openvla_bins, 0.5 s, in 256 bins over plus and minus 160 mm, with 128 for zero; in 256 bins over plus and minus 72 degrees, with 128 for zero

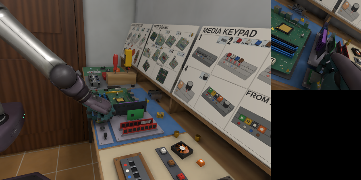R -138 124 637, -9 86 51, 98 -2 22, 17, tips 17 24 106, 17 68 108, 6 44 72, -10 40 65, -21 39 58. Base. Camera 372, 6 -92 -38

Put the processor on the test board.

129 112 119 128 128 128 5 128 129 128 128 127 128 128 128 124 128 128 125 128 128 125 128 128 128
